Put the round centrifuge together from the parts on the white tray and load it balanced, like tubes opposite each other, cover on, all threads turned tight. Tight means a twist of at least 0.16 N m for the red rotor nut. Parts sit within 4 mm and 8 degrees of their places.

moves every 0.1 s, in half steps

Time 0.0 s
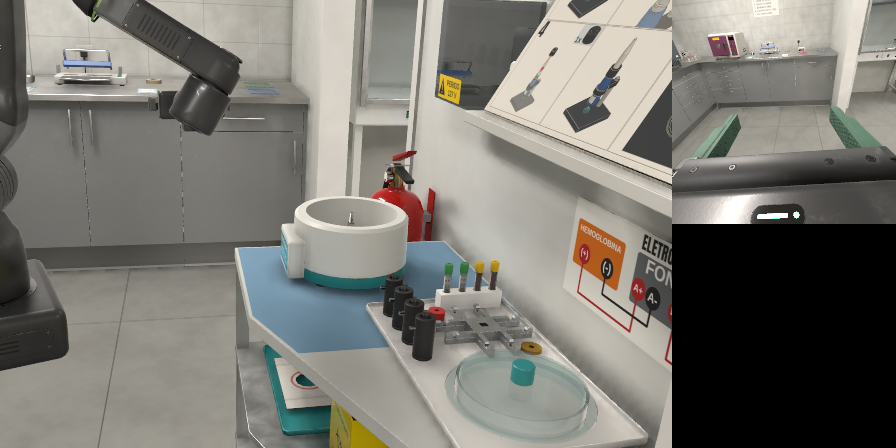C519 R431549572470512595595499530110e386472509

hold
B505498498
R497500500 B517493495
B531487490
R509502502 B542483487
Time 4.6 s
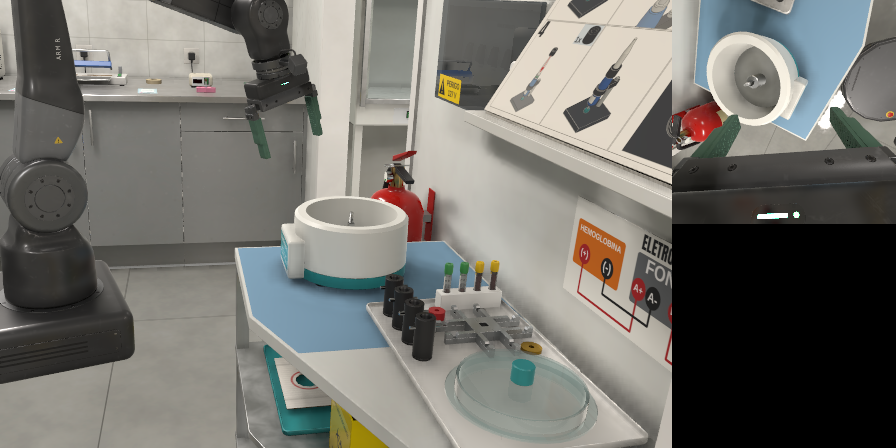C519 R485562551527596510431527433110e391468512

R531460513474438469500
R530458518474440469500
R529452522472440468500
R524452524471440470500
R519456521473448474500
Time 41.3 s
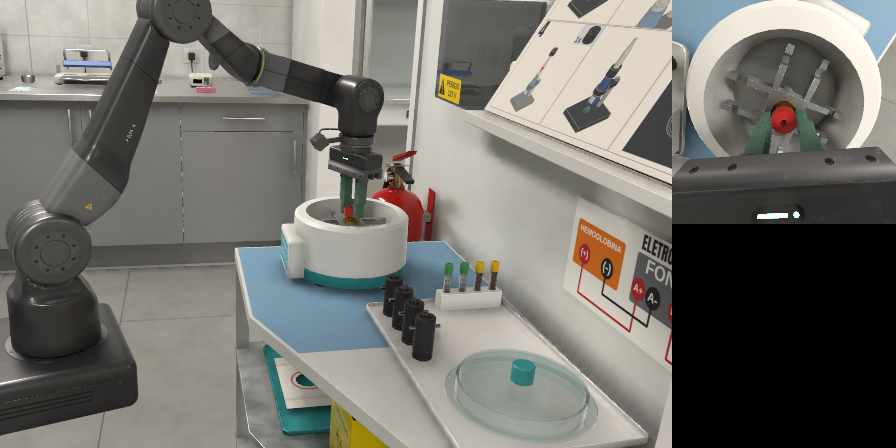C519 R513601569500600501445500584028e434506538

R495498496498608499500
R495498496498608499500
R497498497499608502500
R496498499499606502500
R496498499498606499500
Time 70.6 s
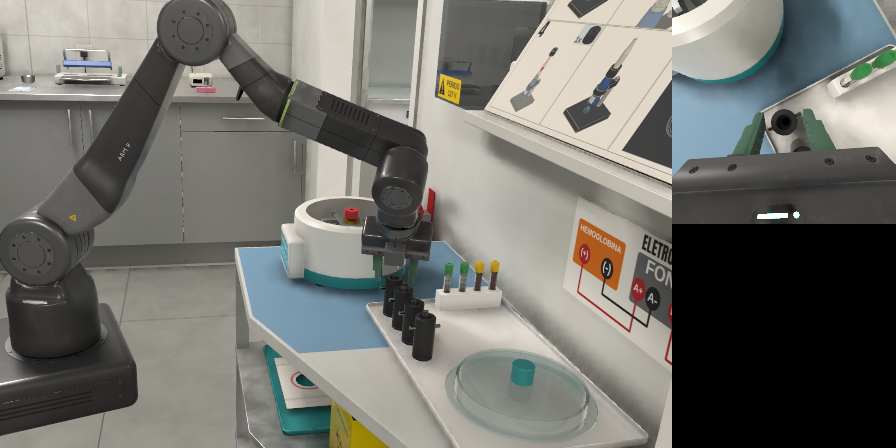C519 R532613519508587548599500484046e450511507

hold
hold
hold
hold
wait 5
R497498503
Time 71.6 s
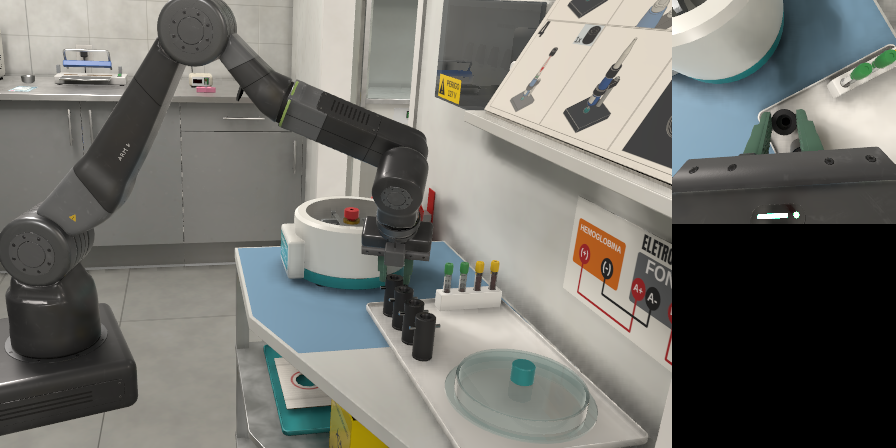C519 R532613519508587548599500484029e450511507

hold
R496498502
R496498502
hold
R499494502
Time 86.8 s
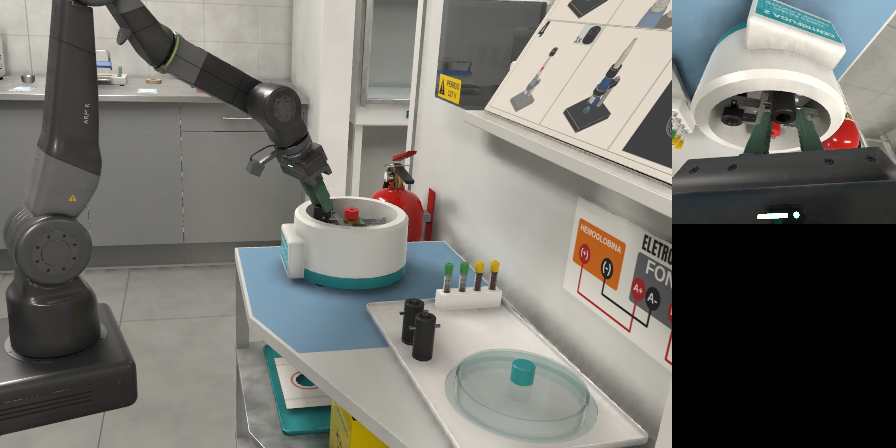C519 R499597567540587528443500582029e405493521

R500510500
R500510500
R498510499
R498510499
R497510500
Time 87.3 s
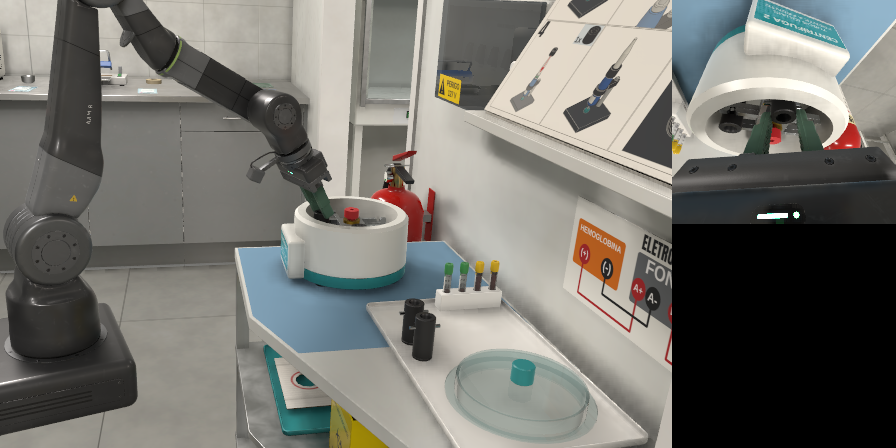C519 R499600567540587528443500582029e407493523

R497510500
R498508499
R498508499
R498508499
hold
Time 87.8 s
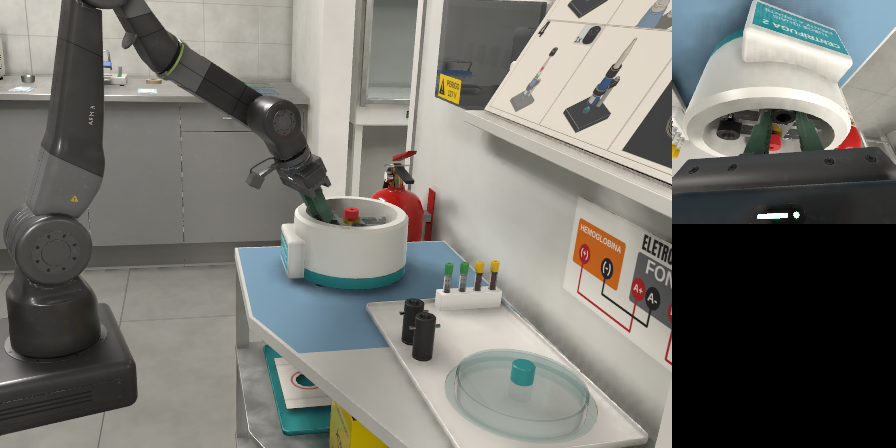C519 R499603567541587528443500582029e408494524

hold
R500500500499500502510
R500500500499500502509
hold
R498498499
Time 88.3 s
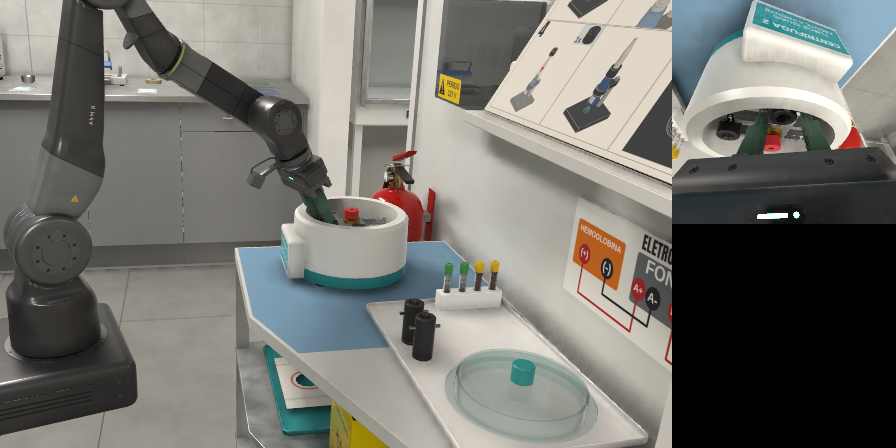C519 R499603567540587528443500582038e408494524

hold
hold
hold
R501470496497496500500
R505444485493494502500
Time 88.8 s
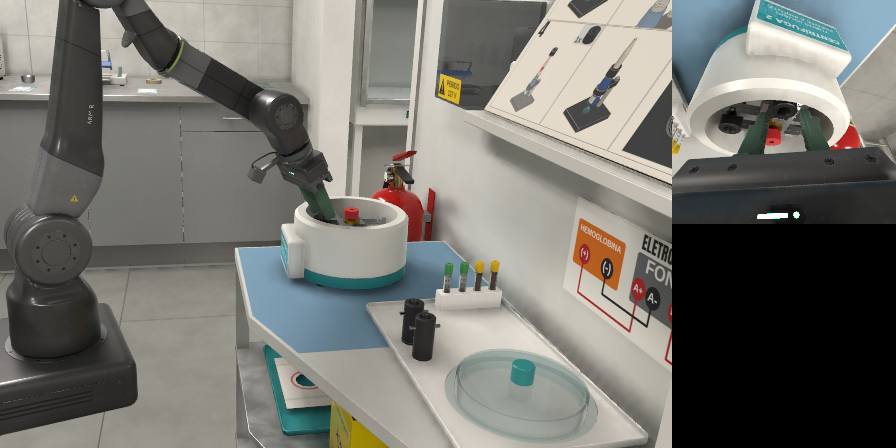C519 R499598566539588527442501581038e407494523

R517438459485492503500
R533450434478490504500
R545466414472488508500
R548480404470486511503
R547490406468484512500
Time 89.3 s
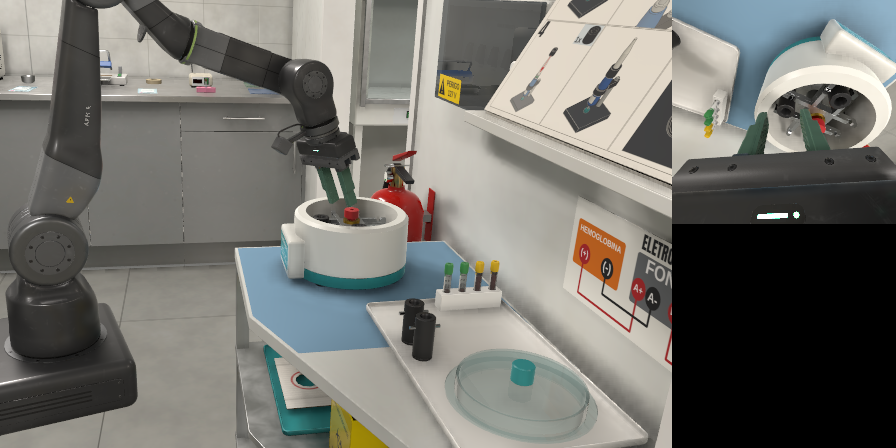C519 R509588546531595510432514572038e409494520

R543496410467482514504
R540502413469480515500
R541504416471478515500
R538506419471478515500
R535508422471478515504
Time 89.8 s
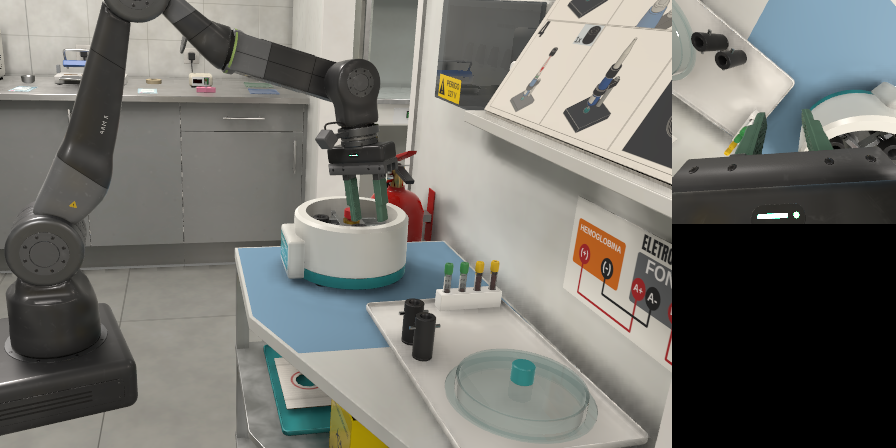C519 R520589523517598488417521552046e424498520

R535510422473478516500
R537510424474478517500
R538512422475478520500
R538516419475478520500
R539520415476478519500
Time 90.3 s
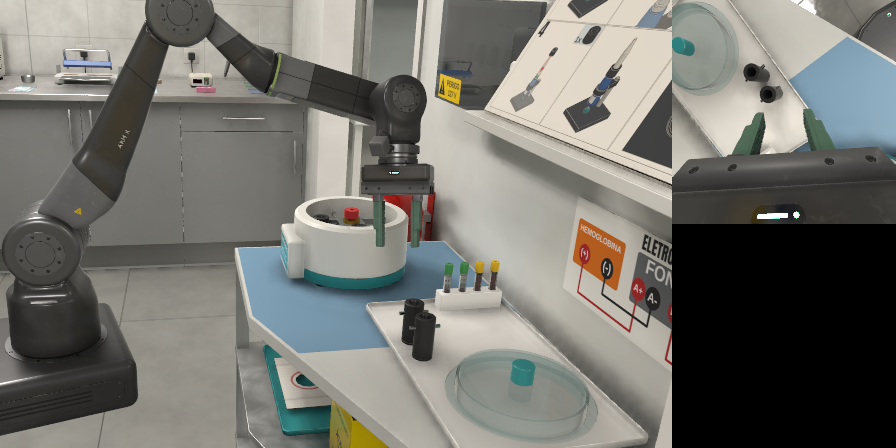C519 R530593504505595470406514531046e441506520

R540524413477480520500
R542534415477482520500
R539542421479482519500
R526546446485486514500
R511542472492492506500
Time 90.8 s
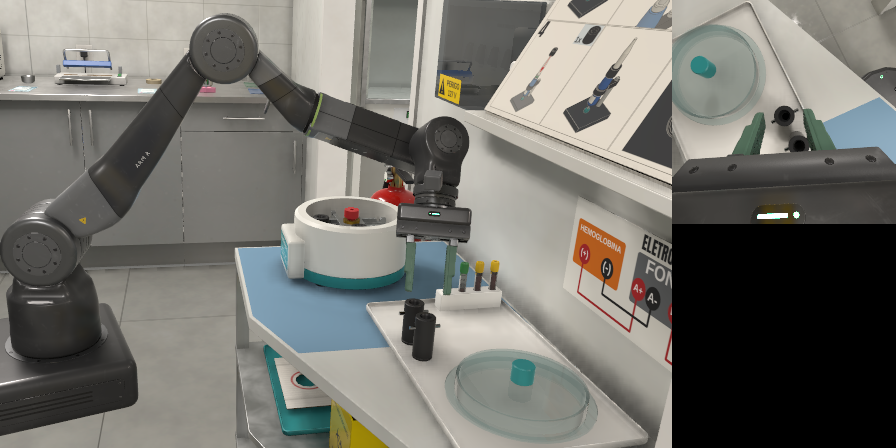C519 R541604482494588452401500512046e458518516

R501524493496496502500
hold
hold
R499498502
R497502500
R497514497500504500500
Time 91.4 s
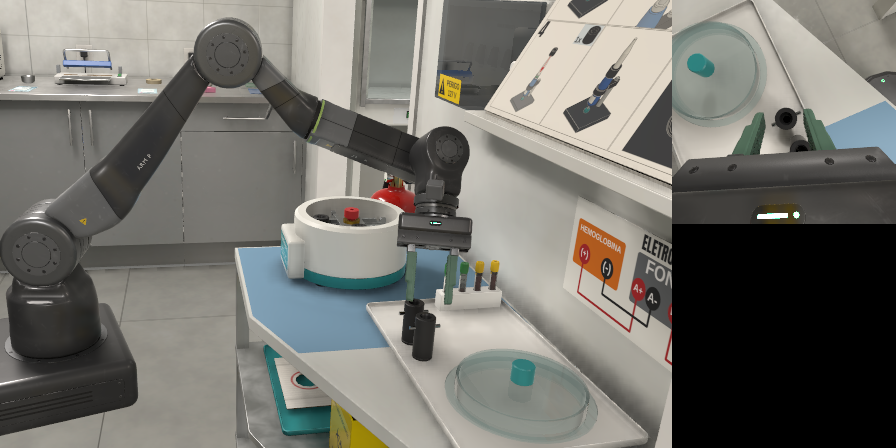C519 R541606481494587451401500511046e460520516

R494526495500508500500
R495530496
R496526499
R497514500
hold
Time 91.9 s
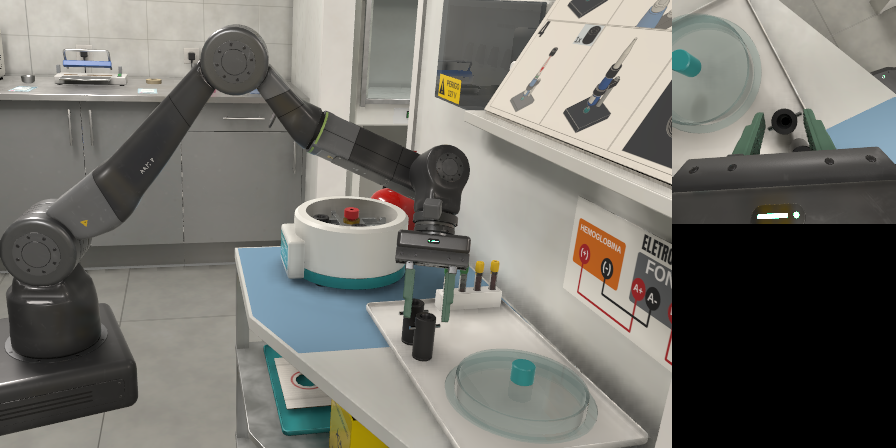C519 R541613480493587452401500515046e463522516

hold
R499498502500500500475
hold
hold
hold
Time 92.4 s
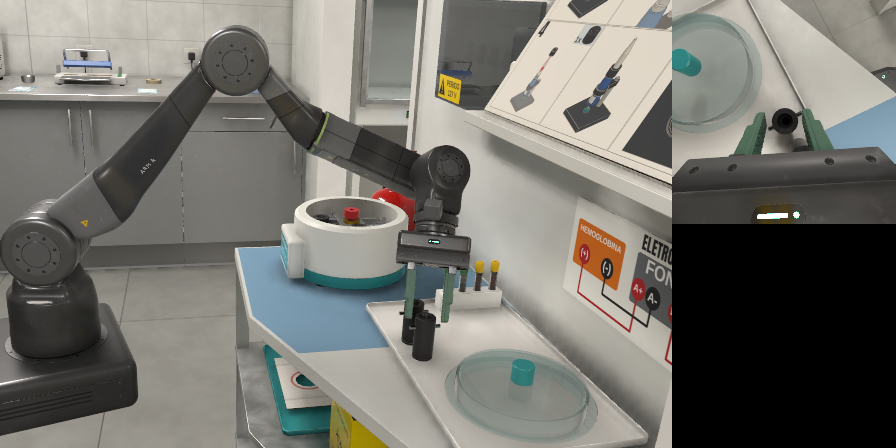C519 R541613481492587452401500515032e463523516

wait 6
R496498502
hold
hold
hold
R497470500
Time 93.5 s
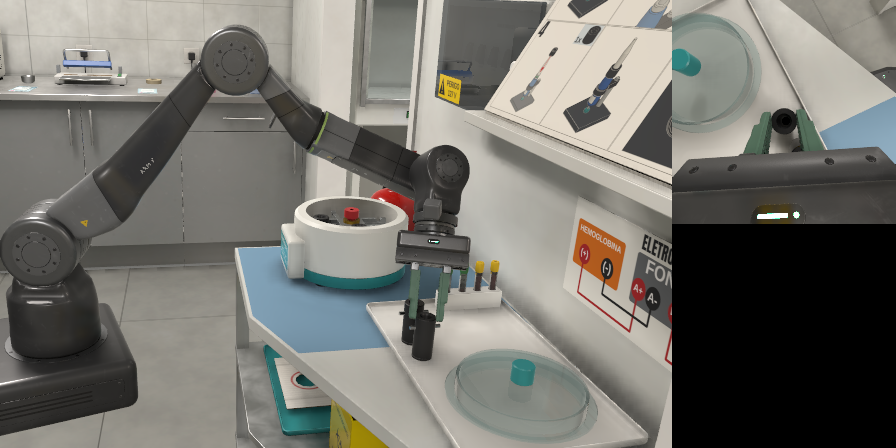C519 R541613481493587452401500515029e463522516

R497444500
R496430502
R496432502
R498432506500498500500
R497434516500492500500
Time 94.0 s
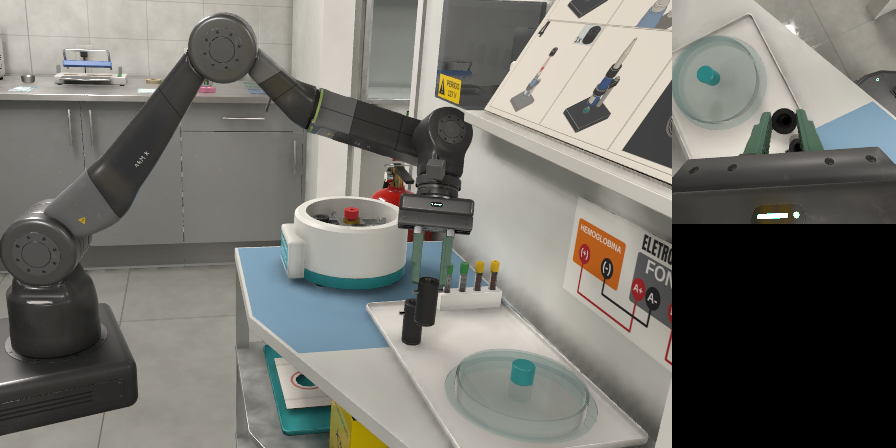C519 R540597481493587452401500514029e457518515

R492438543498480499500
R488446572498468499500
R487454592500458500500
R485464600500452500500
R485470603500448500500
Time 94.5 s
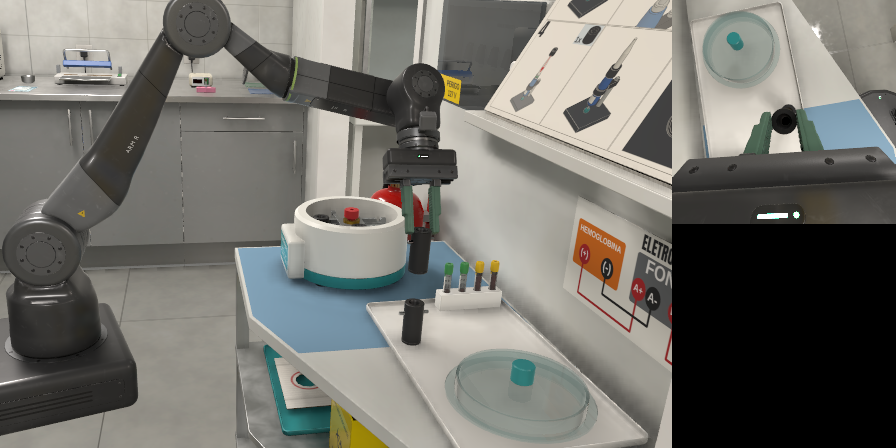C519 R538584500509587451402500482029e445509523

R485474606500446500500
R485478609503444500500
R484482610503444500500
R484484610500442500500
R484488610500442500500
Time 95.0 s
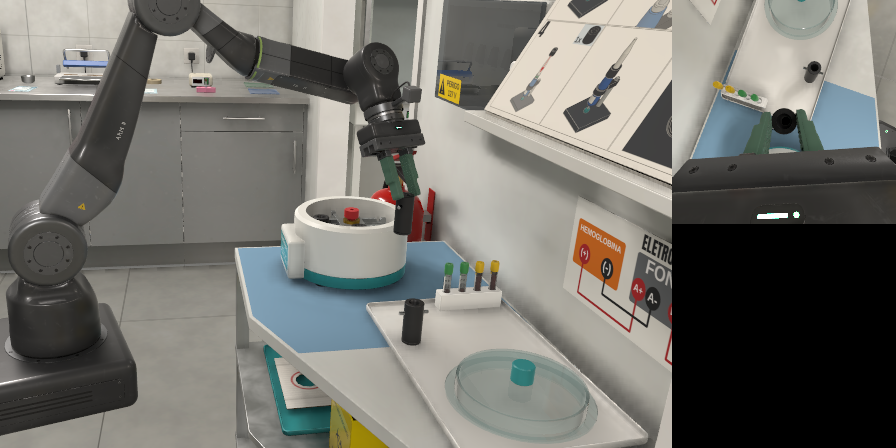C519 R535578530532587462424500435029e431502529

R484490610502444501500
R483494612502446501500
R483500612501446498500
R483508609501450498500
R485518598502458501500
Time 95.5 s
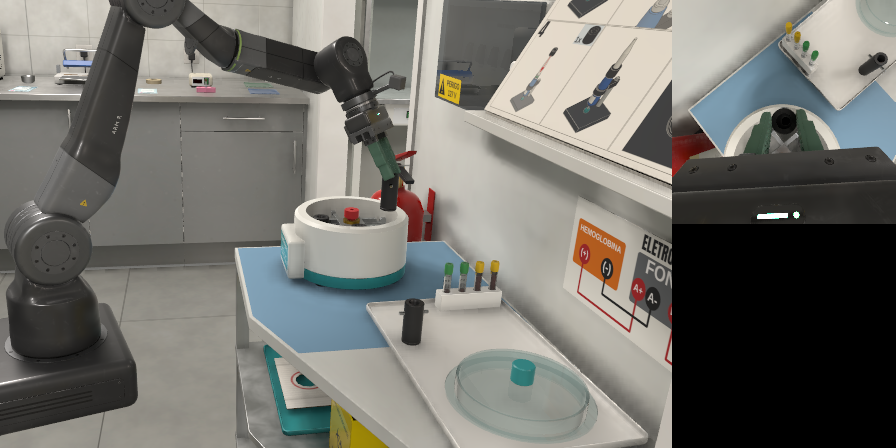C519 R531578561547587483466500406029e424501534

R487528579502466501500
R492536546500480500500
R494536516500492500500
R499524502
hold
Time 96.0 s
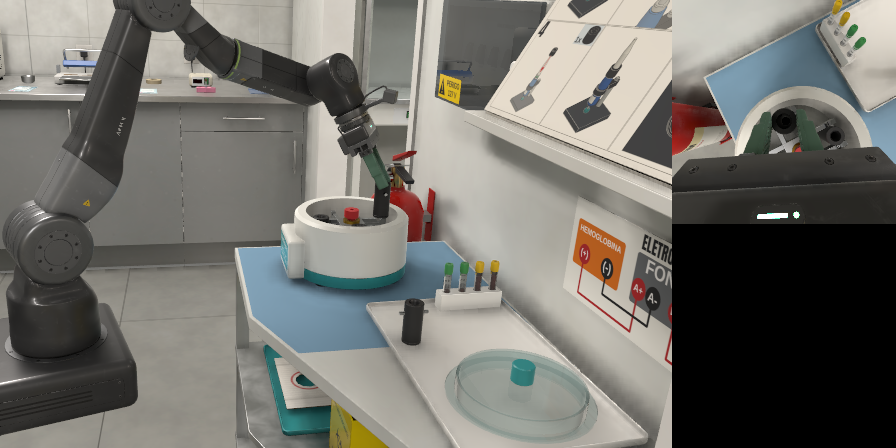C519 R529586573548587491482500402029e425502538

hold
hold
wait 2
R498498496
hold
hold
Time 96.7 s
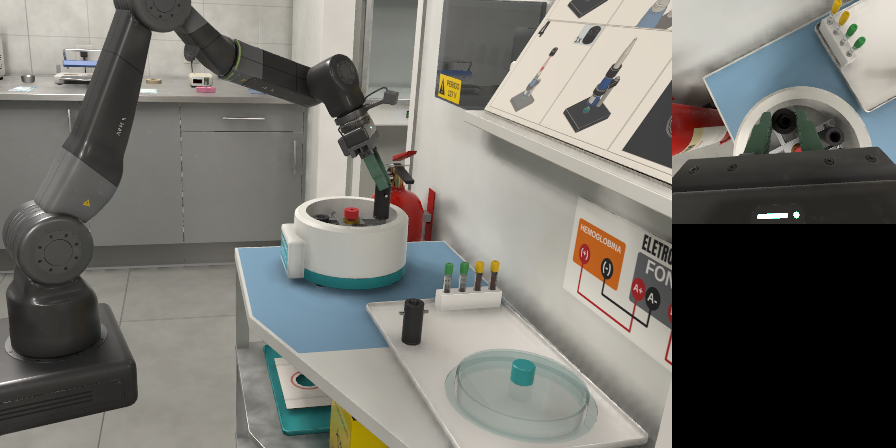C519 R529586572548587491482500402029e425502538

hold
R498502499
R500506500
R500508500
R500508500
R498510499501498498500
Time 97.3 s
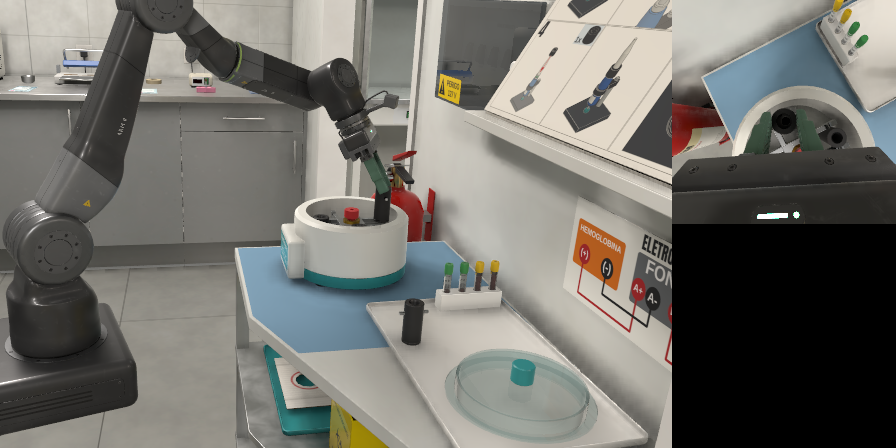C519 R530588572548587491482500402029e426503539

R498510499
R498508499
R498508499
R498510499
R498510499
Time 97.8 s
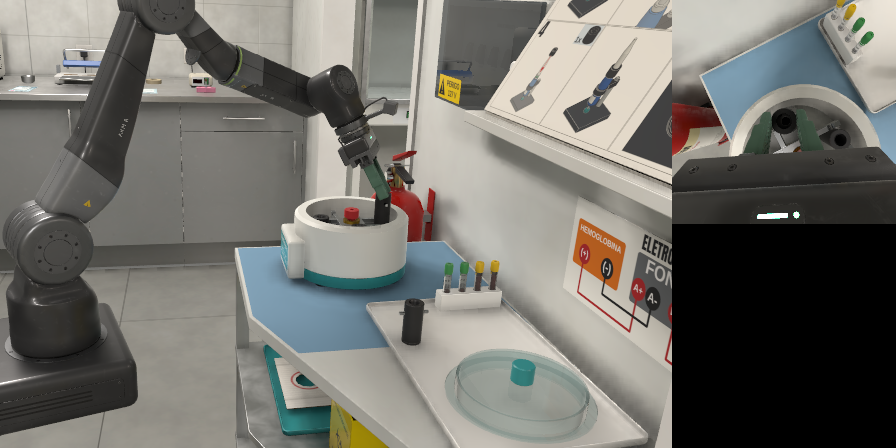C519 R530591572549587492483500402029e427503539

R498510499
R498508499
R498508499
R498510499
R498510499
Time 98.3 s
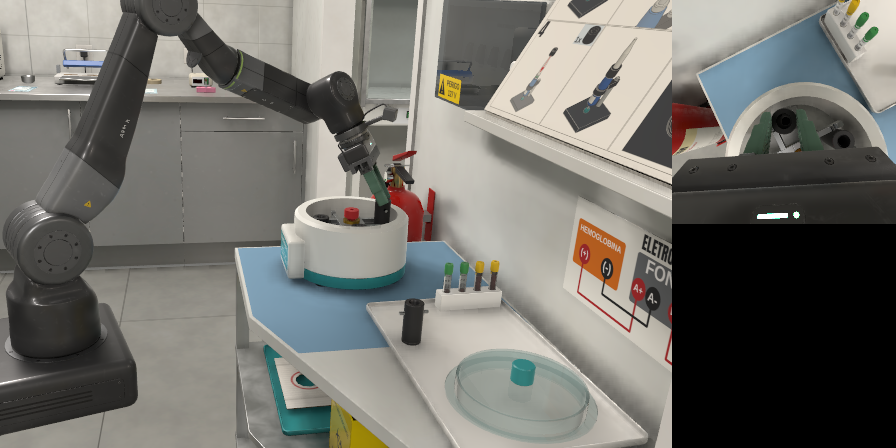C519 R530594572549587492483500401029e428504540

R498510499
R496510499
R497510500
R498508499
R498508499
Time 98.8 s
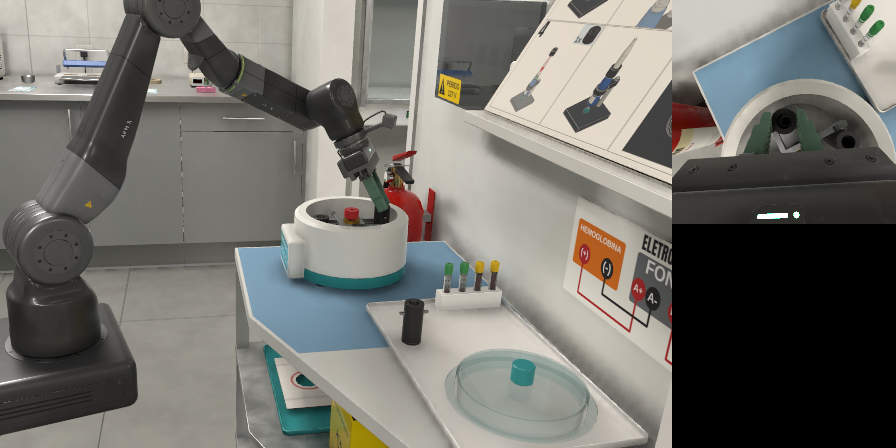C519 R530598572549587492483500402029e429504540

R498508499
R498510499
R498510499
R498510499
R498510499
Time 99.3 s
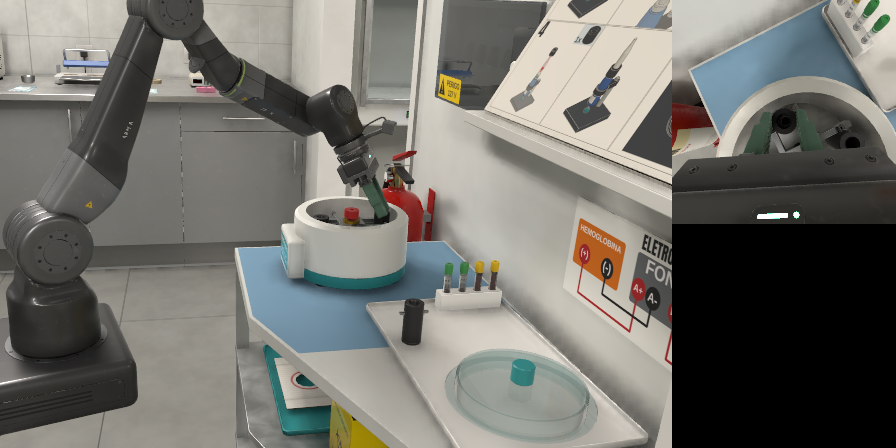C519 R530601572549587492483500401029e430505541

R498510499
R498508499
R498508499
hold
hold
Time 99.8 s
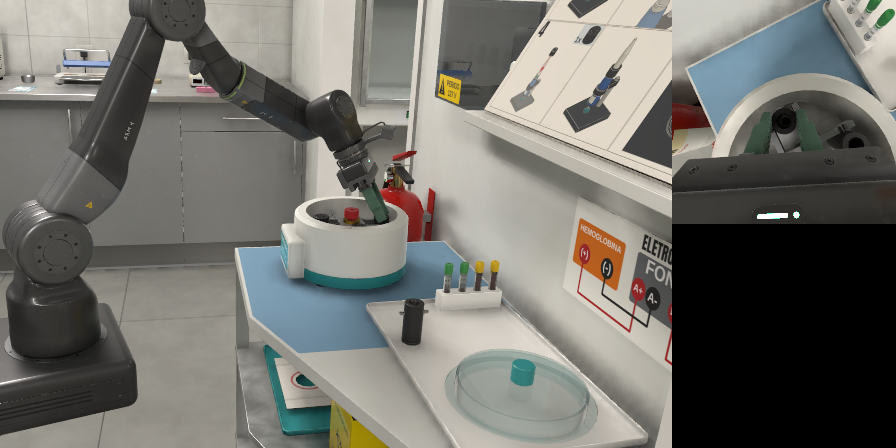C519 R529603572549587492483501402029e430506542

hold
hold
R498502499500500500510
R498500499500500500509
hold
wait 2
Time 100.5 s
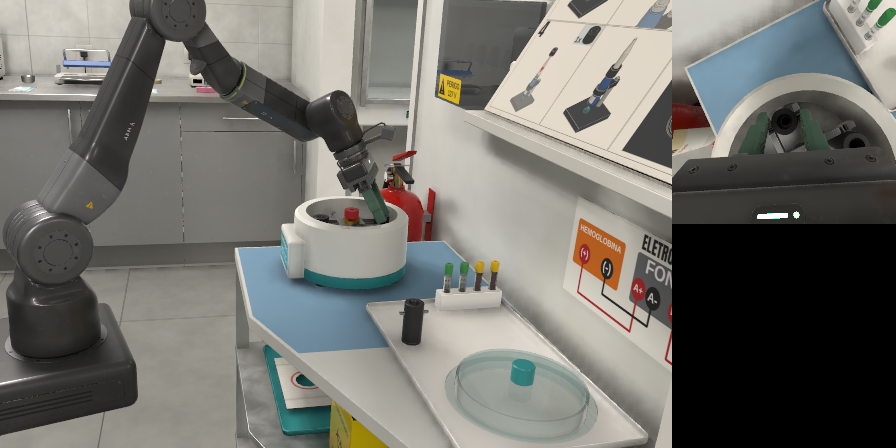C519 R530603572549587492483501402038e430506542

hold
hold
R498470496500502500500
R500444487499504502500
R501436462500510503500
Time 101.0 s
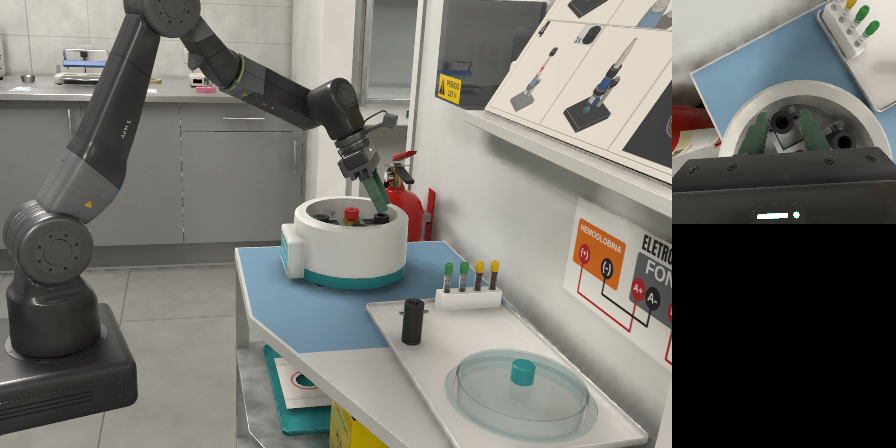C519 R530596570548587490480500402038e429504540

R506446434500518503500
R510460408502524501500
R511474396503528503504
R510488390502530504500
R512496389499530502506
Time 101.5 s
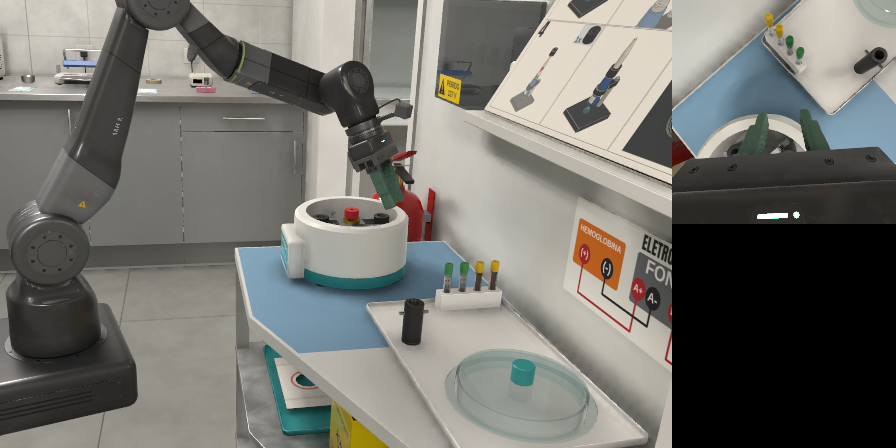C519 R533588544542589481457501410038e427501531

R512504389499532502500
R510508390499532502505
R510514390497532500500
R509518392497532497500
R509524394497530497500
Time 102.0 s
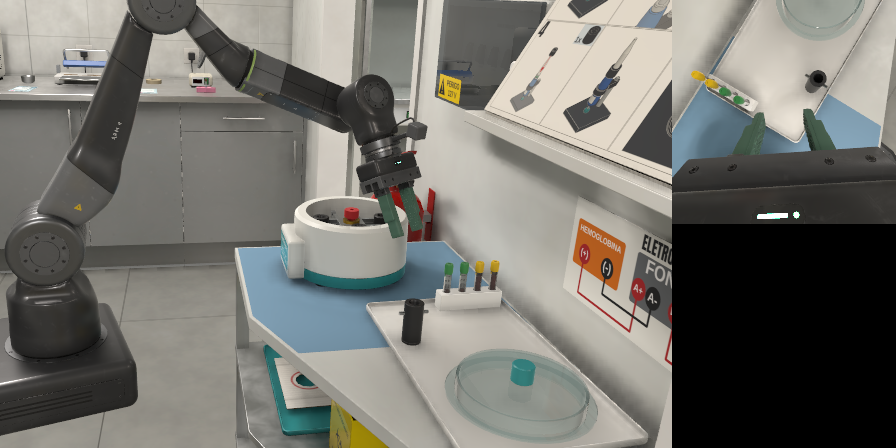C519 R536591517535589470435500424046e432502523

R509530394497530497500
R508538402497528497500
R508544414497522497500
R504548446497514497500
R501544474498508499500
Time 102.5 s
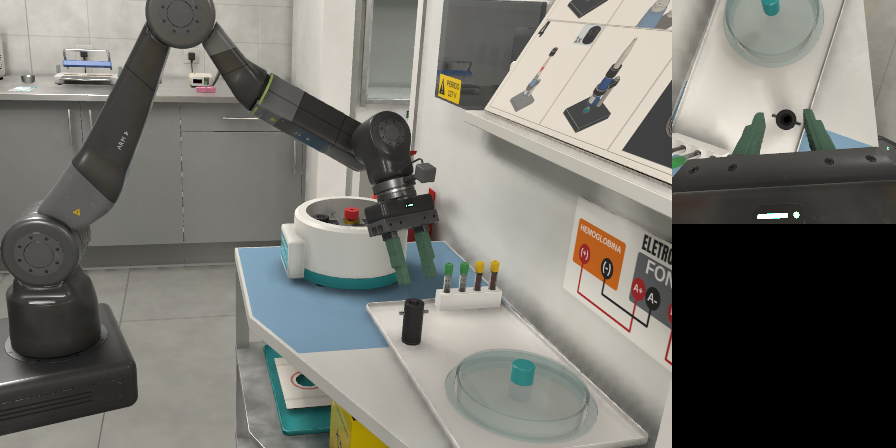C519 R538604493528588461419500441046e442506518

R498524493
R497506497498500499500
hold
hold
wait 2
R497498503
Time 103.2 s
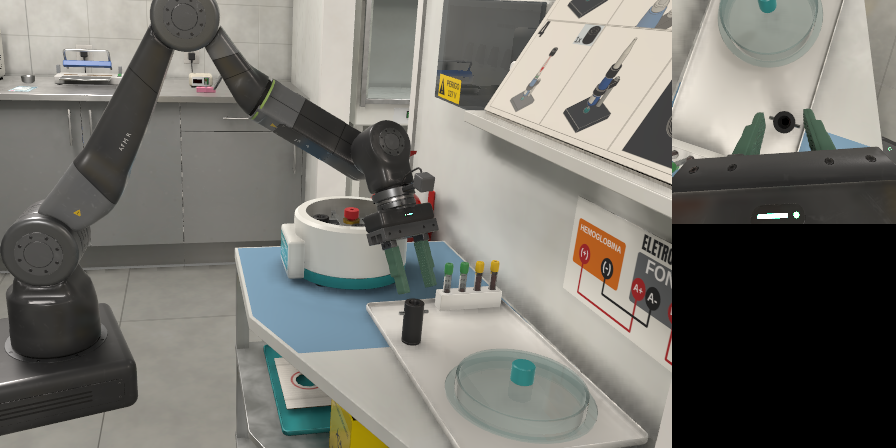C519 R538606492529587460419500442046e443507517

hold
hold
hold
R499514502
R499530502500498500500
R499532502
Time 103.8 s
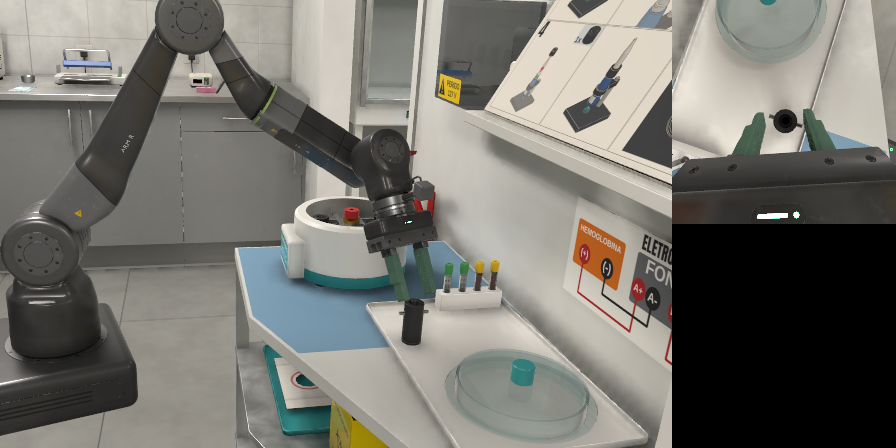C519 R538610493529587460419500441046e445508518

R497524500
R497514500
hold
hold
R497498500500500500475
hold
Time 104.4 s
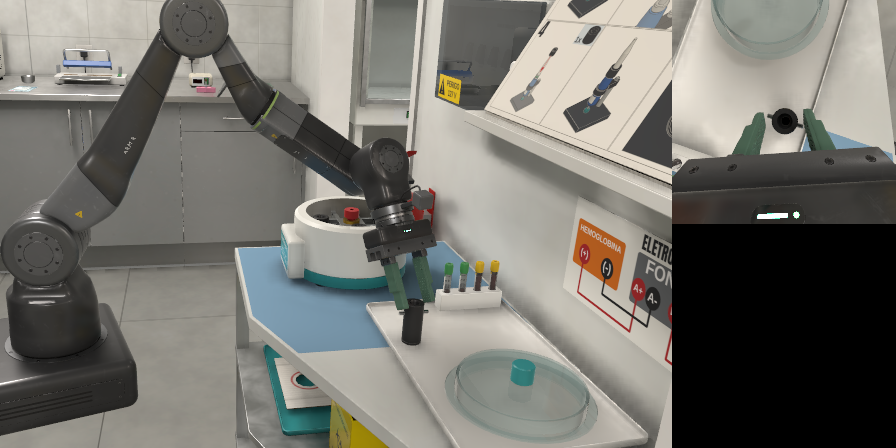C519 R538613493529587460419500441046e447509518

hold
hold
hold
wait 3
R497472500
R497444503
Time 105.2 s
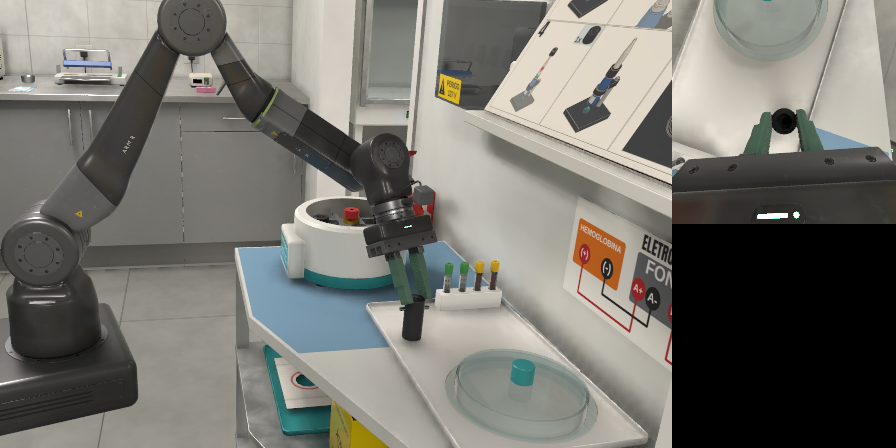C519 R538611493529587460419500441029e446509518

R494428513501502498500
R489428525
R482428548500502500500
R475432568
R472442581500502500500
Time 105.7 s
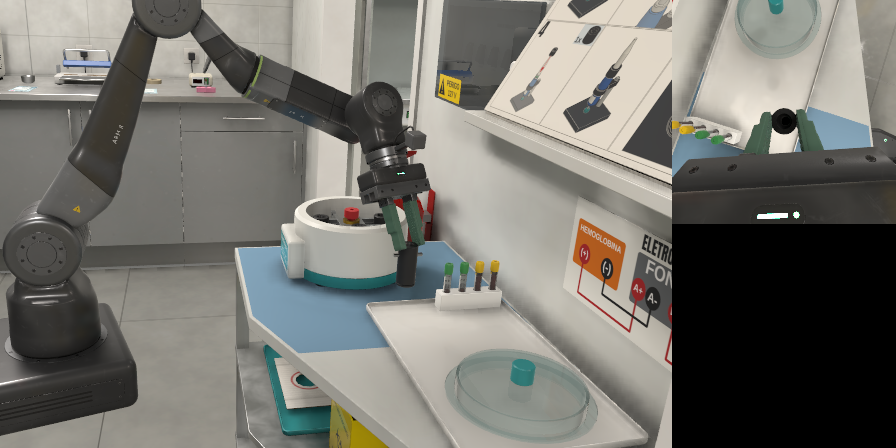C519 R534591505528587460418500442029e435503520

R470450587
R470456590500502500500
R468460592
R470466593500502500500
R469468594500502500500
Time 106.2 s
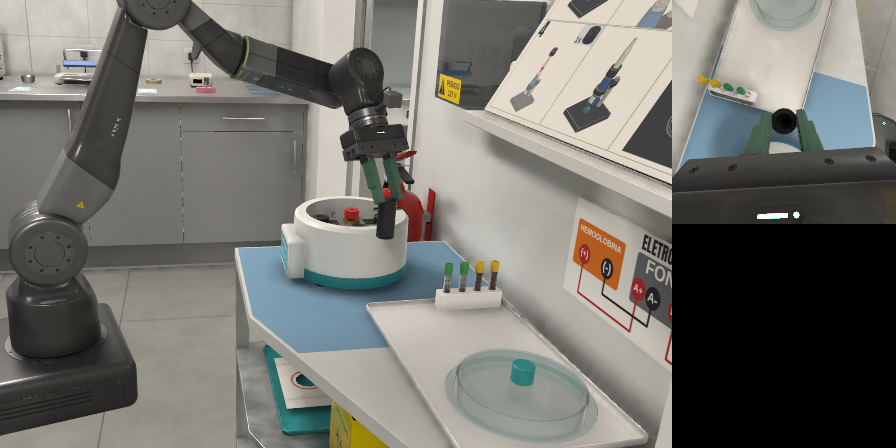C519 R527580530528587460417500444029e428501528

R467474596500502500500
R466476595
R467480596
R467484596
R467490596
